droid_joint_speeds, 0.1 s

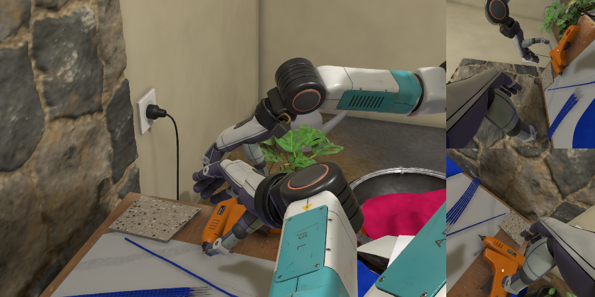R joints 30 35 -27 113 18 -68 37, 571 -180 104, 0 9 -100, 100 2 0, 87, tips 15 -3 122, 21 99 121, 4 99 123, -12 100 120, -28 98 100. L joints 67 54 -88 133 -15 -50 30, 519 58 203, 70 6 -71, -33 91 -25, 75, tips 15 -2 122, 21 -92 122, 4 -93 123, -12 -93 120, -28 -93 103. Torso joints 83. Camera 280 664 689, 30 -81 -50, -94 -33 -3

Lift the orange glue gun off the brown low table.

[0.09, -0.27, -0.18, -0.33, -0.24, 0.14, -0.01, 0.06, 0.000, 0.000, 0.000, 0.000, 0.000, 0.000, 0.000, 0.000, 0.000, 0.000, 0.000, 0.000, 0.000, 0.000, 0.000, -0.01, 0.06, -0.09, -0.10, -0.17, 0.38, -0.16, 0.20, 0.000, 0.000, 0.000, 0.000, 0.000, 0.000, 0.000, 0.000, 0.000, 0.000, 0.000, 0.000, 0.000, 0.000, 0.000, 0.000]
